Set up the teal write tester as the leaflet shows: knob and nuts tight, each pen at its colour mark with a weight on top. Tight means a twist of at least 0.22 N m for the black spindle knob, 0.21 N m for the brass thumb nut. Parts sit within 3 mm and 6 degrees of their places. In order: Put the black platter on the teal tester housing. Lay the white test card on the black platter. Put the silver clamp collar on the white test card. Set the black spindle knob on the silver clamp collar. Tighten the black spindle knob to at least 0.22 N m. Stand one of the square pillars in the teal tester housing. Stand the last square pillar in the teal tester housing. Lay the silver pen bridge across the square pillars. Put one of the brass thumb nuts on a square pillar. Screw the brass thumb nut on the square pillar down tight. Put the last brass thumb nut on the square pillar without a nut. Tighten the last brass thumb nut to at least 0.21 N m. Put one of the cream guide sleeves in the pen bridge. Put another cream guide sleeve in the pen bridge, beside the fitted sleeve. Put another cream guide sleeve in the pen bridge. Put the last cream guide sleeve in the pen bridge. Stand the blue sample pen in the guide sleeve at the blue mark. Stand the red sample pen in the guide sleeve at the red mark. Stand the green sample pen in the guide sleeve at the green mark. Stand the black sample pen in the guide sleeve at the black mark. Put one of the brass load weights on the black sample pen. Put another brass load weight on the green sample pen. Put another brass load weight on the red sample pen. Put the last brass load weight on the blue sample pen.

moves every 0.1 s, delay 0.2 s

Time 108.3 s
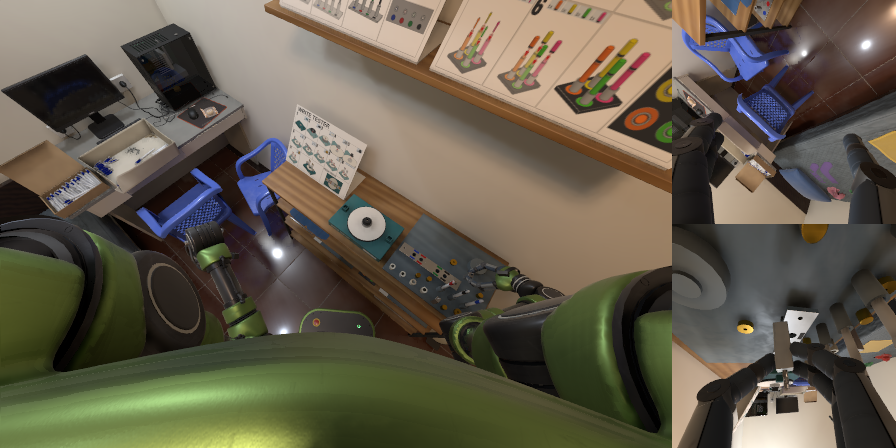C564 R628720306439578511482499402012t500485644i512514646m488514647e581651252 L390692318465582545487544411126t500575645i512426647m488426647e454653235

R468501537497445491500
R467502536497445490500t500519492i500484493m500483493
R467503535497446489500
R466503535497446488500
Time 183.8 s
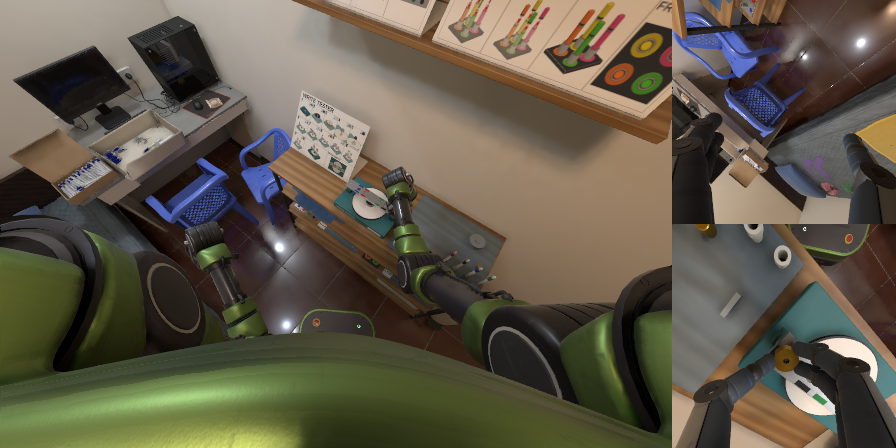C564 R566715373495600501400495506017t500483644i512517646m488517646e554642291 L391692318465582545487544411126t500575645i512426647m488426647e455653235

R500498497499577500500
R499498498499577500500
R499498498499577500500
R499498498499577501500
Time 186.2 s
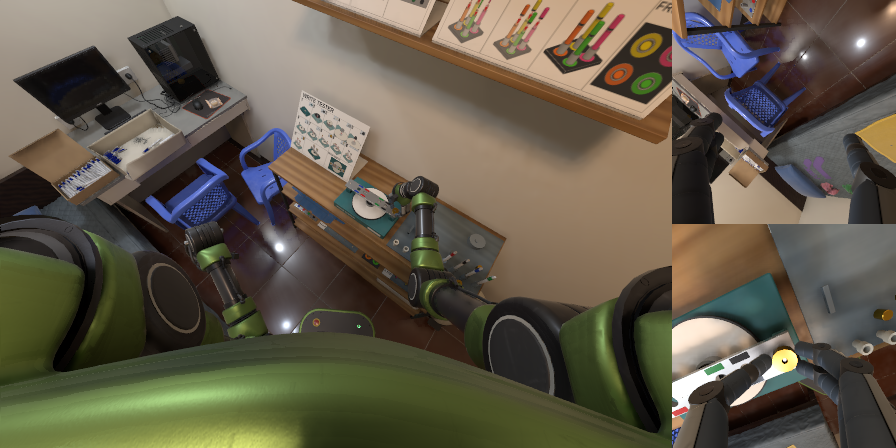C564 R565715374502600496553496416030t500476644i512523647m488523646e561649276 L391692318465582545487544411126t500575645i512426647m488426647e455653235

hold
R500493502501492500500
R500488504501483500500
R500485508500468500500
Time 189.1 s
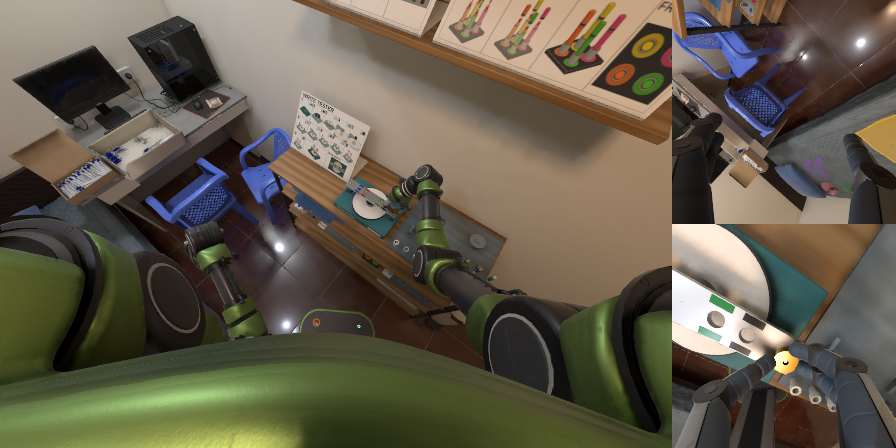C564 R565715373504600499597496477016t500483644i512513645m488518646e564644286 L391692318465582545487544411126t500575645i512426647m488426647e455653234

R500499497500511500500
hold
hold
hold
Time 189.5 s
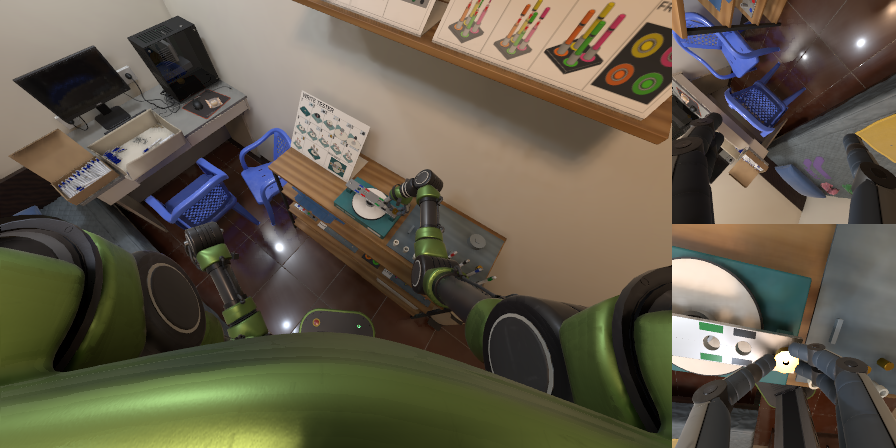C564 R565715373504600498592496460016t500483644i512513645m488518646e563645283 L390692318465582545487544411126t500575645i512426647m488426647e455653234

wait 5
Rt500514495i500493497m500487495
R500499496500502500500t500502499i500499499m500498499
Rt500499500i500501500m500501500
Rt500498500i500502500m500502500
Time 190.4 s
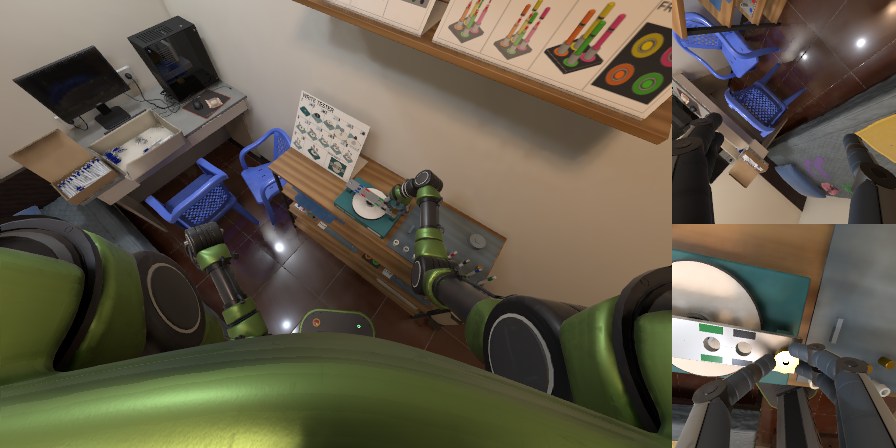C564 R565715373504600499591496460017t500482644i512514645m488518646e563645282 L390692318465582545487544411126t500575645i512426647m488426647e455653234

Rt500497500i500503500m500504500
Rt500494500i500508500m500507500
Rt500492501i500511501m500507501
R500499499500501500500t500493501i500512501m500505500
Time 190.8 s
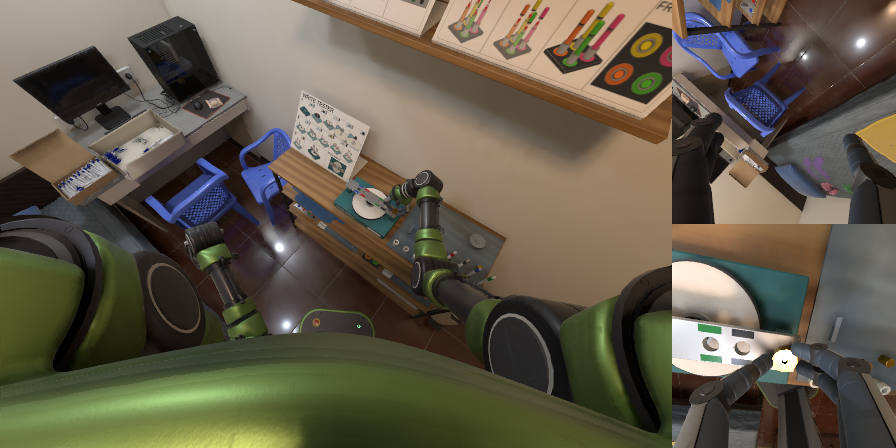C564 R565715373504600499591496459023t500479644i512517645m488521646e563646282 L390692318465582545487544411126t500575645i512426647m488426647e455653235

Rt500496501i500506501m500503500
hold
R500493499
R501482499
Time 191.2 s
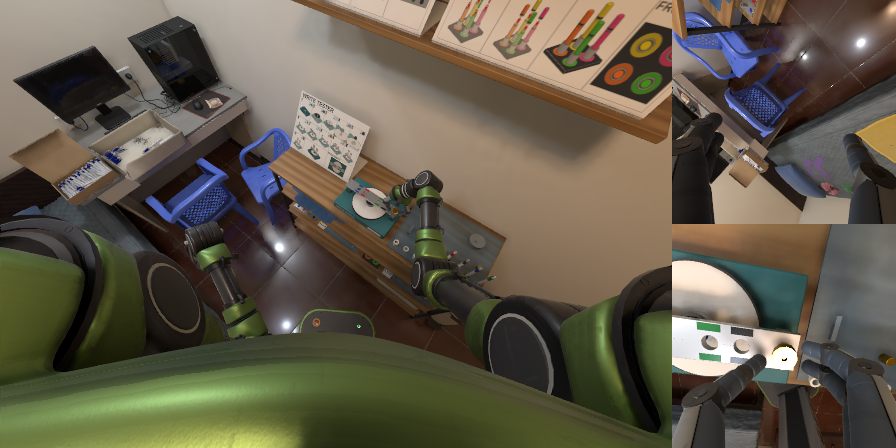C564 R565715373504600498591496458039t500472645i512528646m488527646e563646282 L390692318465582545487544411126t500575645i512426647m488426647e455653235

R508474499501496497500t500502500i500499500m500499500
R522471500503489491500t500506498i500496499m500496499
R540476500506480483500t500502500i500499500m500499500
R558484500509472476500t500505499i500495499m500495499
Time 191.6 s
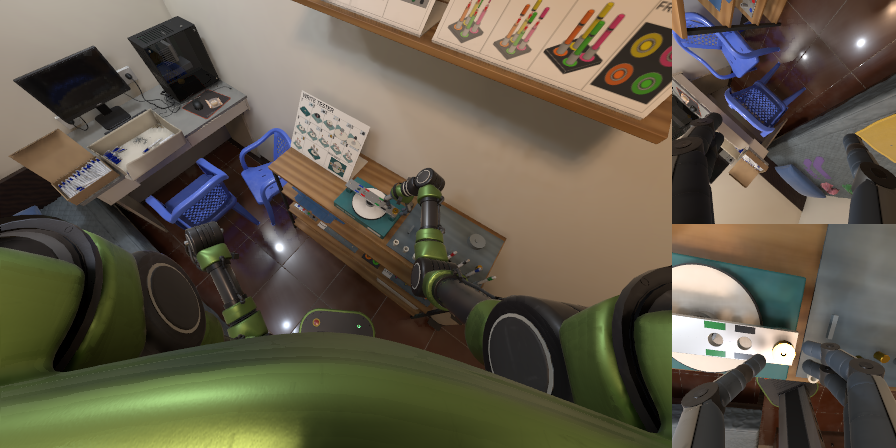C564 R566709373505600499591495460038t500472645i512528646m488527646e563646282 L390692318465582545487544411126t500575645i512426647m488426647e455653235

R569492500512467471500t500498501i500500501m500501501
R575497500513465469500
R578500500514464469500
R579503499515464469500i500501500
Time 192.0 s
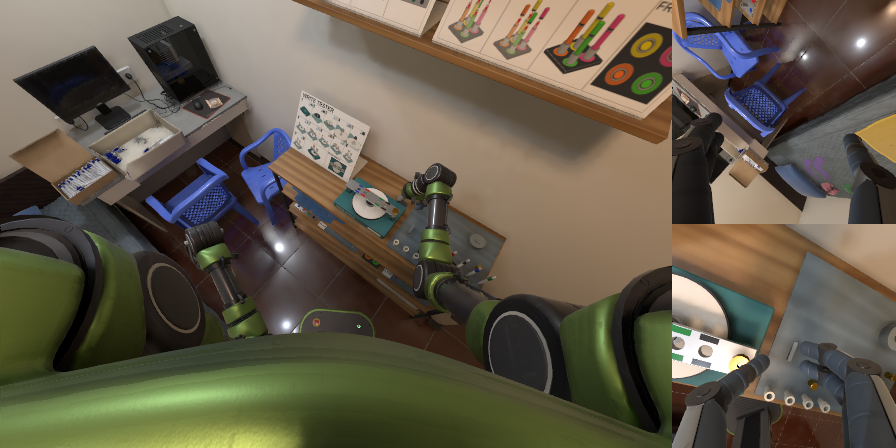C564 R586704374530594516595472488032t500475645i512525646m488524646e565647278 L390692318465582545487544411126t500575645i512426647m488426647e455653235

R579504499516464469500
R578505498517464470500
R571504498516467472500
R558503498513473477500
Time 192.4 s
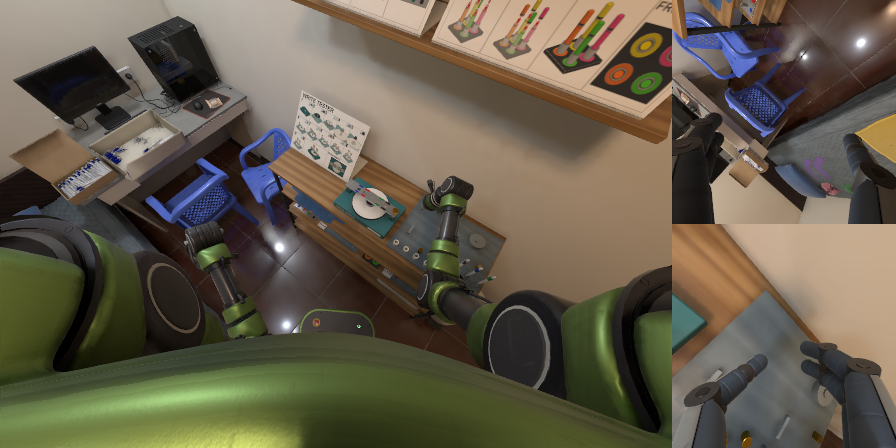C564 R613705375546575548578440517036t500473645i512526647m488526647e568650271 L390692318465582545487544411126t500575645i512426647m488426647e455653235

R540502498509482483500
R522501498505490490500
hold
hold
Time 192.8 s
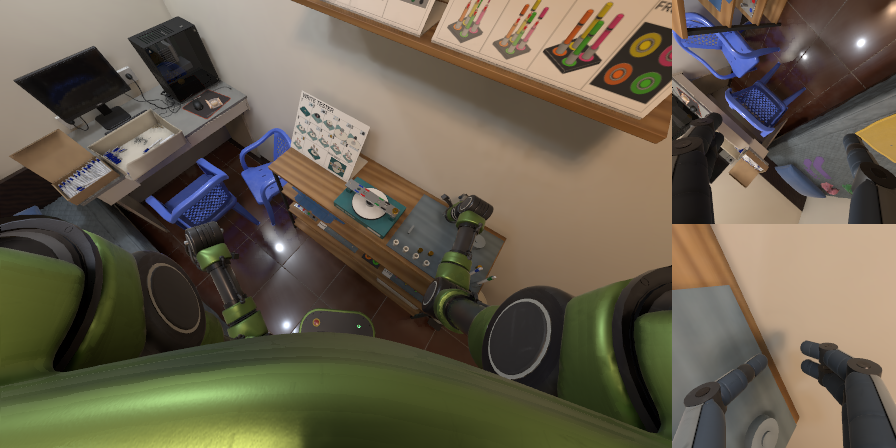C564 R631706376545555571554421527036t500473645i512526647m488526647e571650268 L390692318465582545487544411126t500575645i512426647m488426647e454653235

hold
hold
B501501500
B504505496
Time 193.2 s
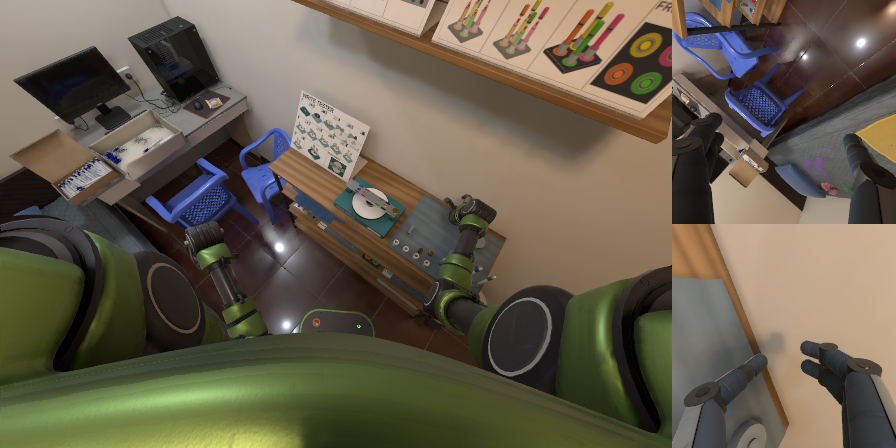C564 R632706375544553572552419528036t500473645i512526647m488526647e571650267 L390692318465582545487544411126t500575645i512426647m488426647e455653235

B512513490
B521522484
B529531478
B535537473
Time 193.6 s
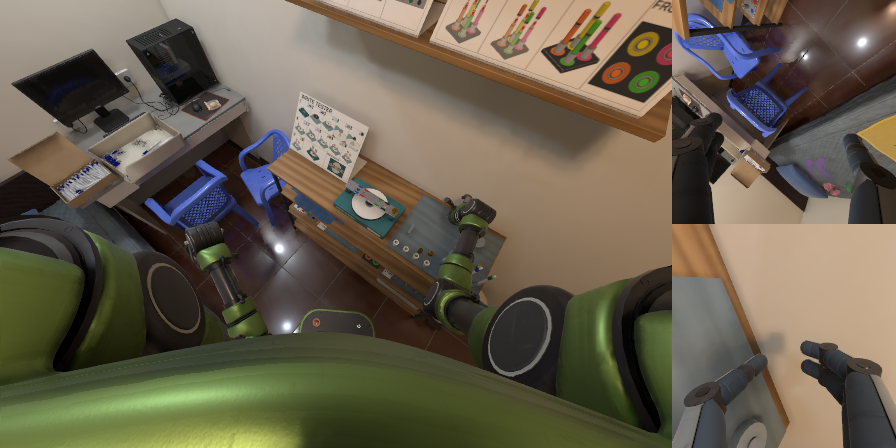C564 R631706377544553572552419527036t500473645i512526647m488526647e568650271 L390691319465582546487544411126t500575645i512426647m488426647e451653239

B540542469
B543545466
B544546465
B543545466
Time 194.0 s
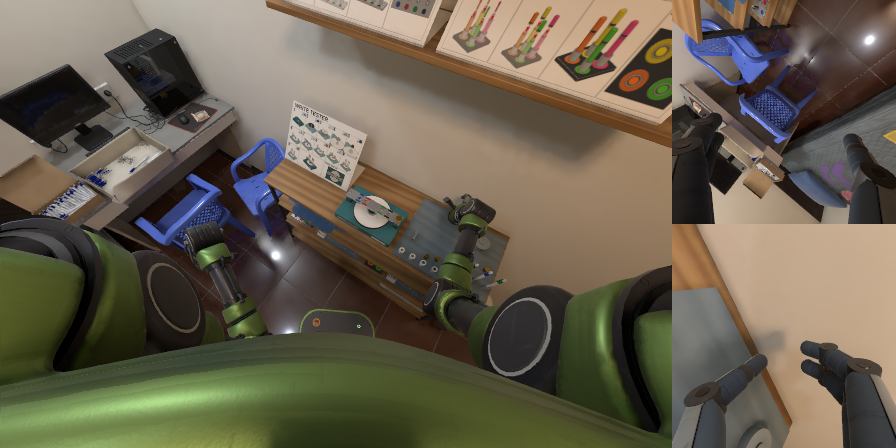C564 R632706376545553572552419528036t500473645i512526647m488526647e569650269 L390692319465582545487544411126t500575645i512426647m488426647e453653239

B540542468
B536538471
B530532476
B522524482
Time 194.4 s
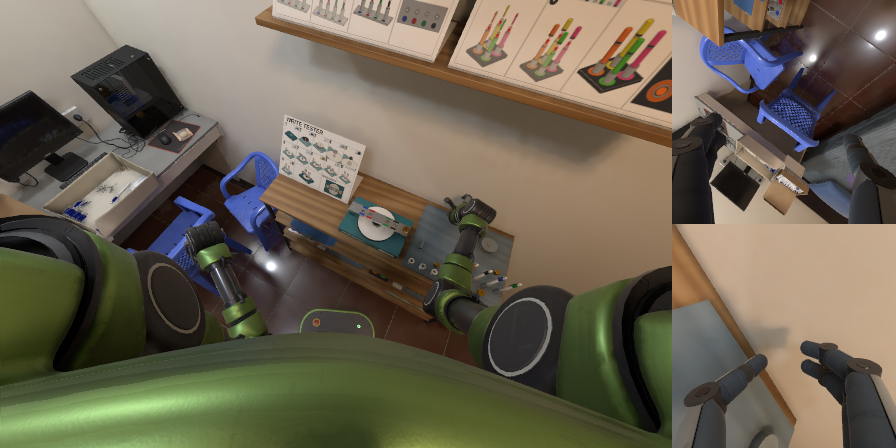C564 R633706375545553572552419528036t500473645i512526647m488526647e572650267 L391692318465582545487544411126t500575645i512426647m488426647e456653234

B514515489
B506507495
hold
hold
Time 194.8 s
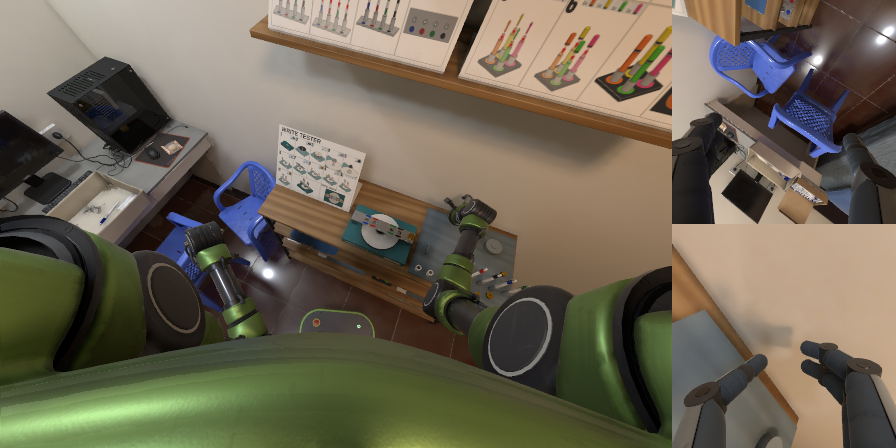C564 R633706374545553572552419528036t500473645i512526647m488526647e572650265 L391692317465582545487544411126t500575645i512426647m488426647e456653233

hold
hold
hold
hold
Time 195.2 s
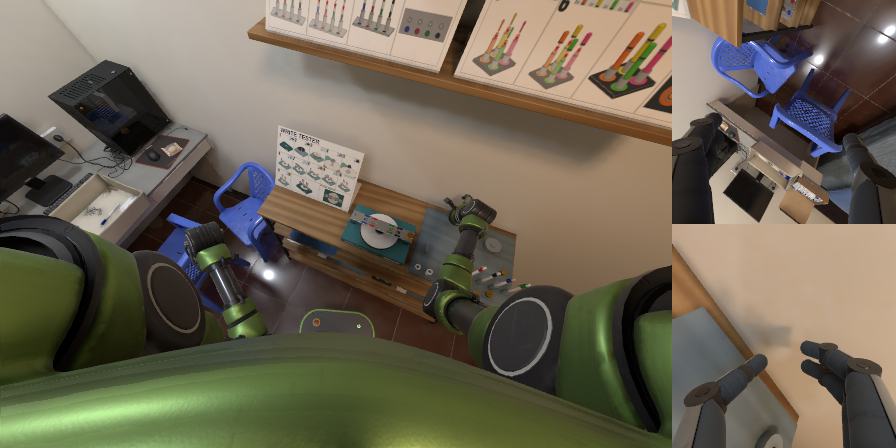C564 R632706376544553572552419527036t500473645i512526647m488526647e570650268 L390691319465582546487544411126t500575645i512426647m488426647e454653236

hold
hold
hold
hold
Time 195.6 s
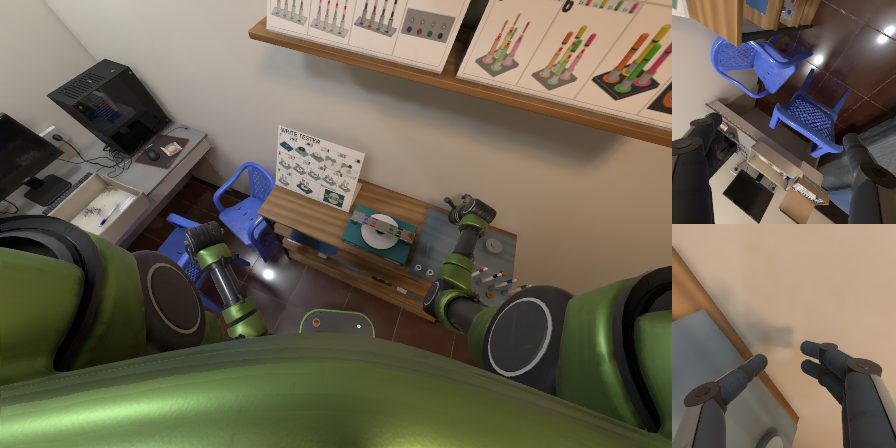C564 R632706375545553572552419528036t500473645i512526647m488526647e571650267 L391692318465582545487544411126t500575645i512426647m488426647e455653234

hold
hold
R501496487497493499500
R504493472493486497500
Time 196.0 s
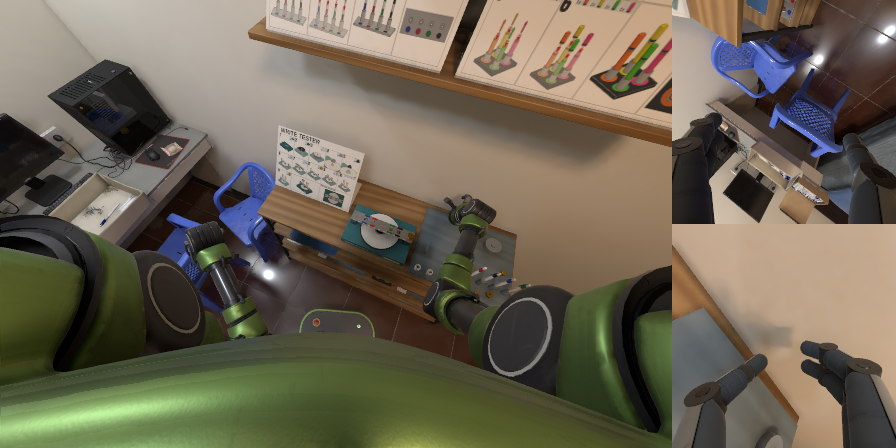C564 R632706375545553572552419527036t500473645i512526647m488526647e571650268 L390692318465582545487544411126t500575645i512426647m488426647e455653235

R508488452488475495500
R511485437484468494500
R512483427481463493500
R512483424480461492500
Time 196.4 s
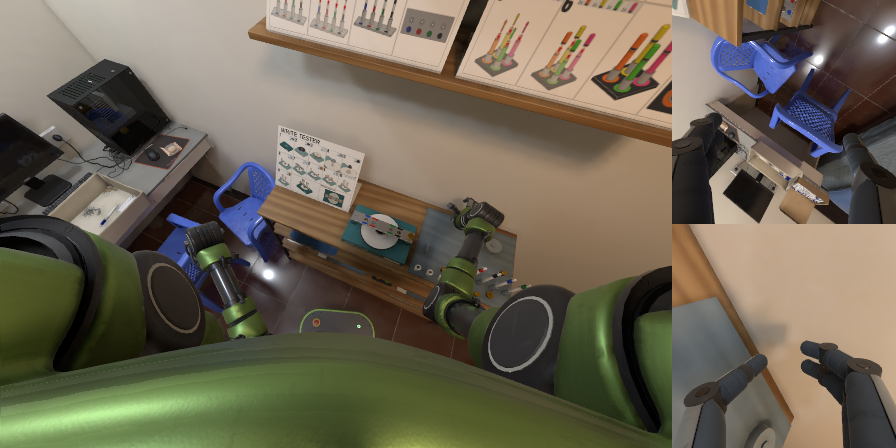C564 R634704365533558574542420543036t500473645i512526647m488526647e571652262 L390692318465582545487544411126t500575645i512426647m488426647e455653235

R512483423480460490500
R511484423480460489500
R511486422481461489500
R510489421481461488500
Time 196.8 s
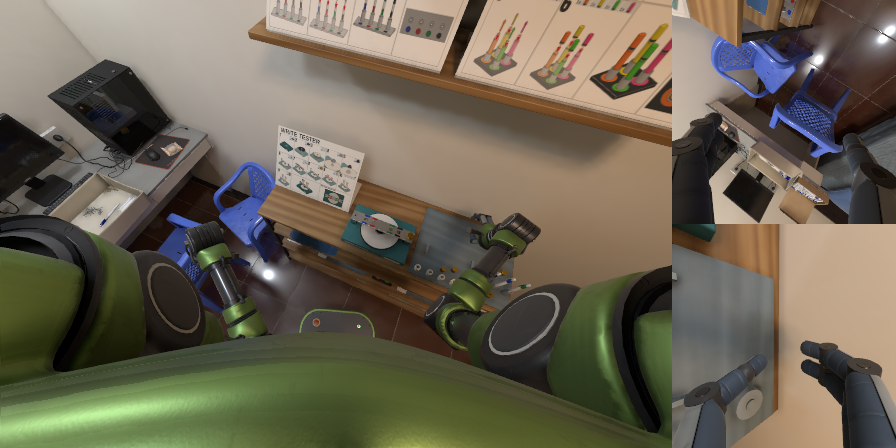C564 R637698341507572569508431572036t500473645i512526647m488526647e571653256 L390692318465582545487544411126t500575645i512426647m488426647e455653235

R511494421481460487500
R511501422481459486500
R513513426482458485500
R515526432482457484500
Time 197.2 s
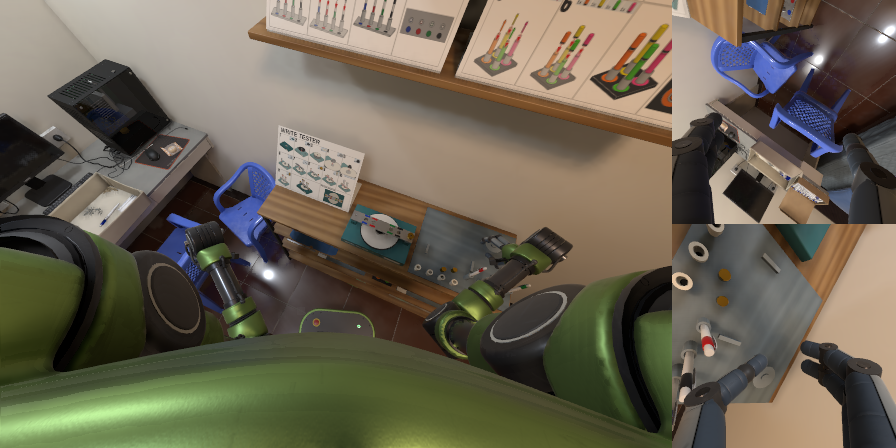C564 R641696312489587549459452577036t500473645i512526647m488526647e568654251 L390692318465582545487544411126t500575645i512426647m488426647e455653235

R520541443483456483500
R524553454484457482500
R528561469486459481500
R530563482488463481500
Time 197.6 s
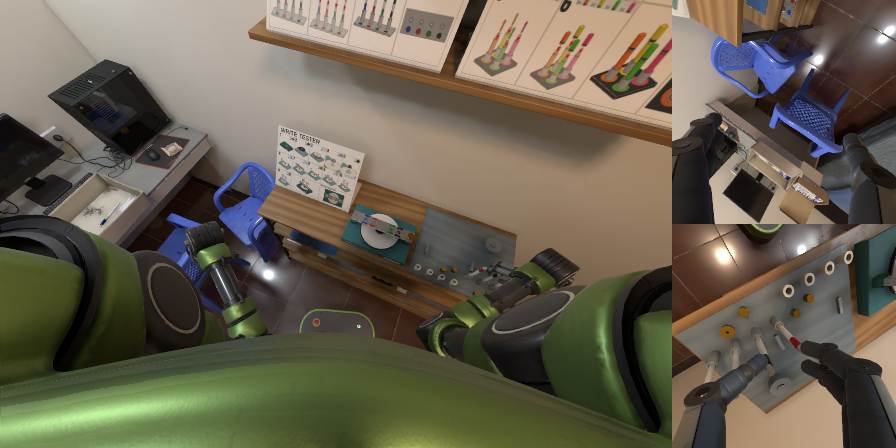C564 R646705293486595528423472557036t500473645i512526647m488526647e564655247 L390692319465582545487544411126t500575645i512426647m488426647e455653235

R528555494490470484500
R523542501493479487500
R514525503496488492500
hold
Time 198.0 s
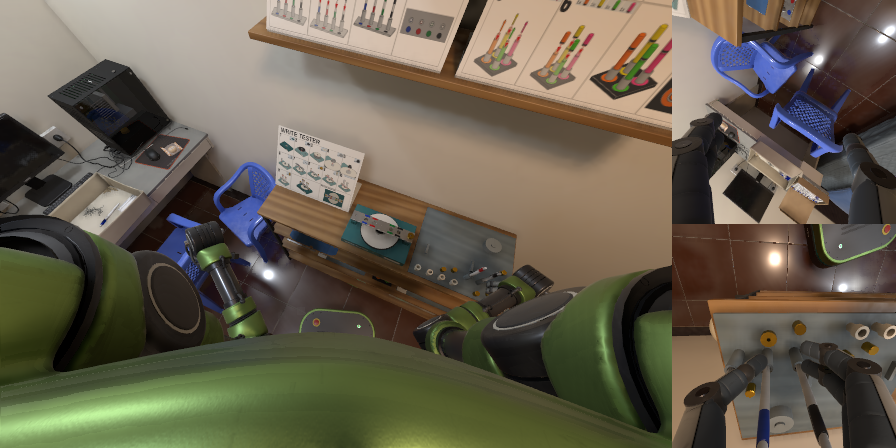C564 R656725287497599511403494524036t500473645i512526647m488526647e564655247 L390692319465582545487544411126t500575645i512426647m488426647e455653235

hold
R500500500501499499500
hold
hold
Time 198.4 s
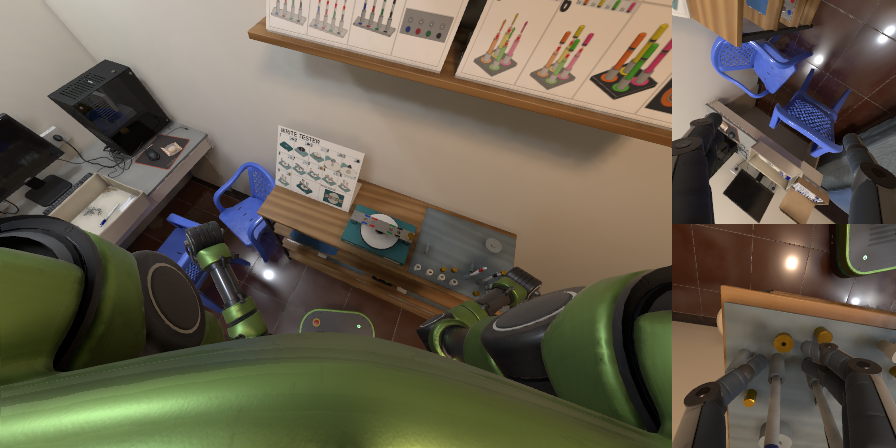C564 R658729287501600508401500517036t500473645i512526647m488526647e565654248 L390692318465582545487544411126t500575645i512426647m488426647e454653235

hold
hold
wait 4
R500509498
R501519497t500503500i500496500m500497500
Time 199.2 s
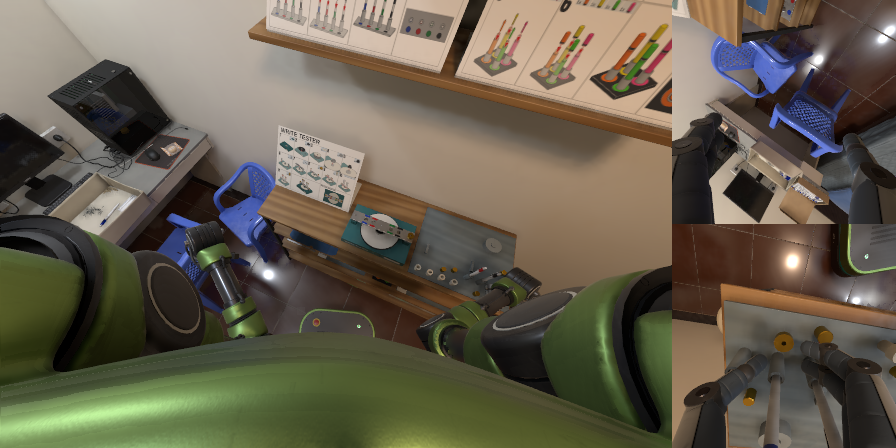C564 R658730288501600509401500516036t500473645i512526647m488526647e565654248 L390692318465582545487544411126t500575645i512426647m488426647e455653235

R501526497t500505499i500496499m500496499
R500525498t500503500i500497500m500496500
R499518498500501499500t500504500i500496500m500495500
R500509499500502499500t500503500m500496500
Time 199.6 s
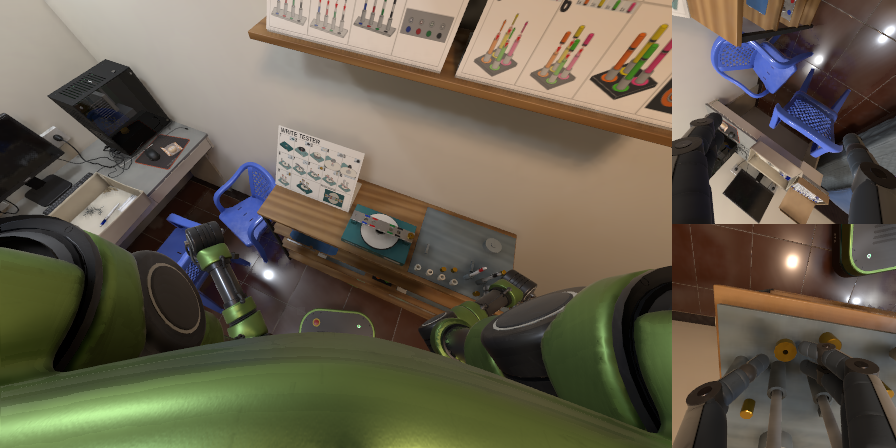C564 R659738287501600509401500516029t500477645i512523646m488522646e567654249 L390692318465582545487544411126t500575645i512426647m488426647e454653235

Rt500504500i500496500m500495500
Rt500504500i500496500
Rt500507498i500495499m500494498
Rt500515494i500489496m500487495
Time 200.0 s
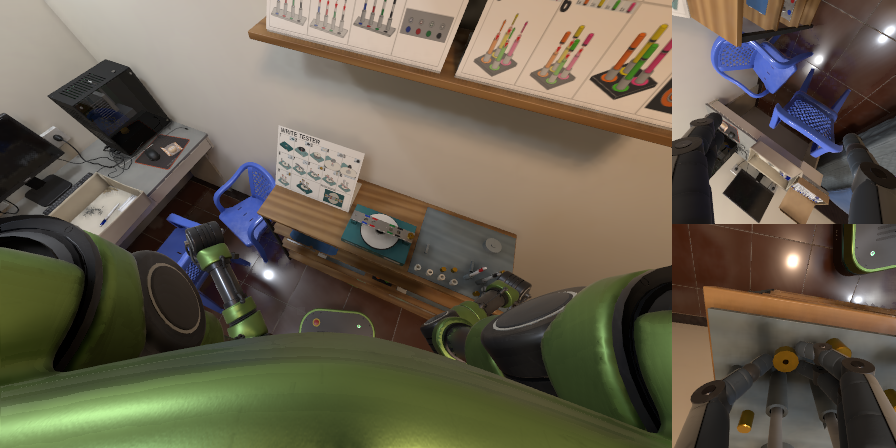C564 R659739287502600509402500518022t500480645i512520646m488519647e568654249 L390692318465582545487544411126t500575645i512426647m488426647e455653235

Rt500519491i500487495m500483493
Rt500513495i500492497m500488496
R499498499t500510497i500494498m500489496 L499498499
R499494499t500509497e500495500 L499495499e500495500
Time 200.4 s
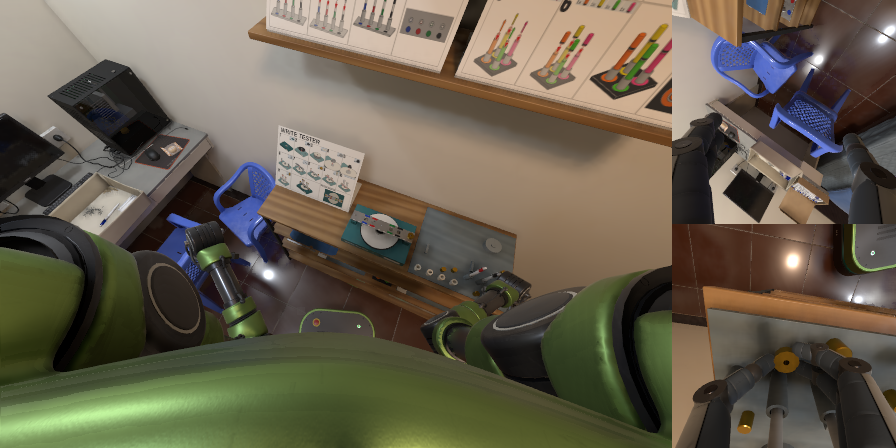C564 R659739287502600509402500518018t500483644i512517645m488518646e568654249 L390692318465582545487544411126t500575645i512426647m488426647e454653235

R499491499e500492500 L499492499e500492500
Re500492500 L499493499e500492500
R500495499
Rm500489497
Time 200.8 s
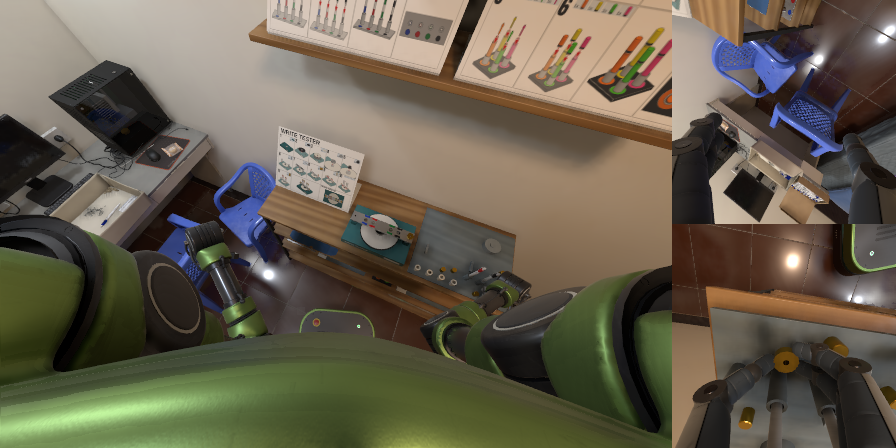C564 R659739287502600509402500518018t500482644i512517645m488518646e568654249 L390692318465582545487544411126t500575645i512426647m488426647e454653235

Ri500494499
hold
R499499499
Rt500508497i500494498
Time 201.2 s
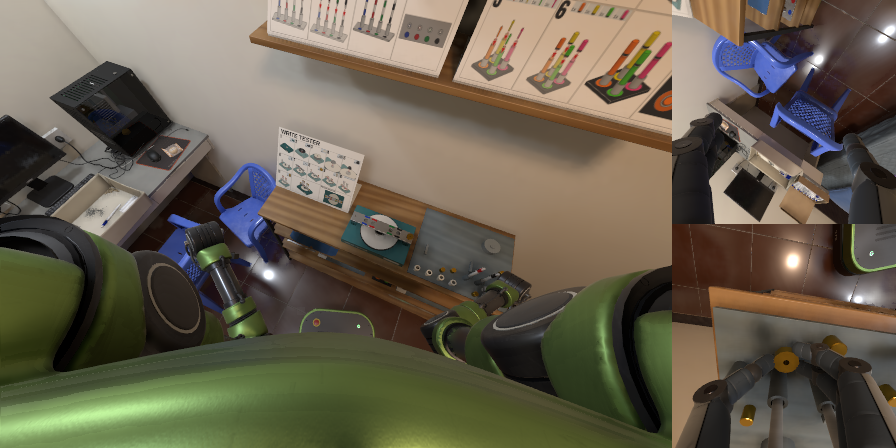C564 R659739287502600509402500518019t500482644i512517646m488518647e568654249 L390692318465582545487544411126t500575645i512426647m488426647e454653235

R498496499i500495498m500490496
R495485500t500507498
R488473500499499500500
R473463502499498501500t500508498m500491497
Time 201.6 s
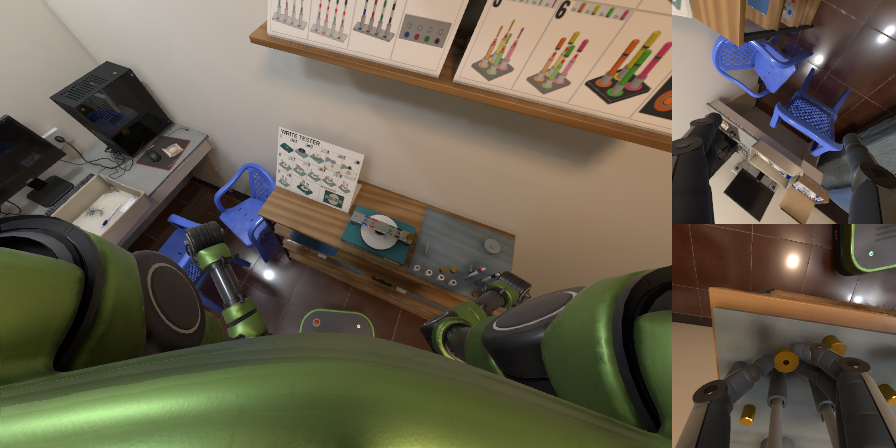C564 R658738287502600509402500518019t500482644i512517646m488518647e567654248 L390692318465582545487544411126t500575645i512426647m488426647e454653235

R456460505499496501500
R441460512499494502500t500510497m500490497
R433464519498492503500t500511496i500494498
R429468527497489504500t500512496m500488496
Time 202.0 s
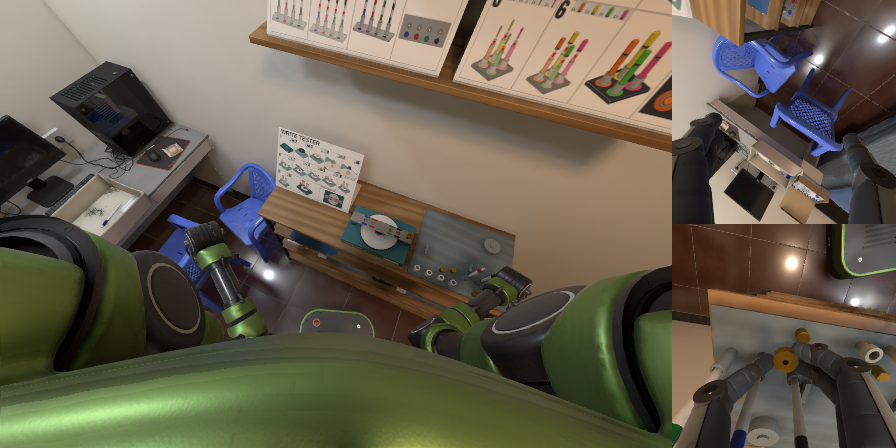C564 R644724290501600507401500513019t500482645i512517646m488518646e556655243 L390692318465582545487544411126t500575645i512426647m488426647e455653235

R429473533497487505500t500511496
R430478539497484505500m500489496
R432482543497481505500t500510496
R433486546498478505500
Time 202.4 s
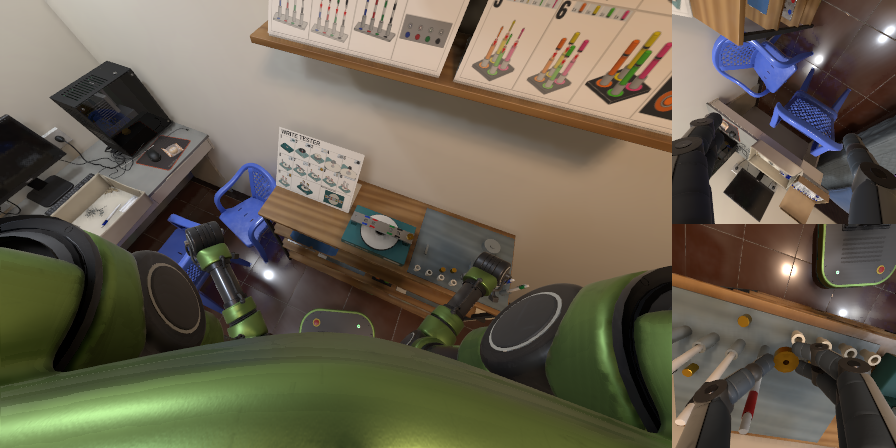C564 R620715301496600503400496498018t500482645i512517646m488518647e548655235 L390692318465582545487544411126t500575645i512426647m488426647e455653235

R432488547499476504500
R431490547501474503500
R430491547502473502500m500488496
R430492546503472501500
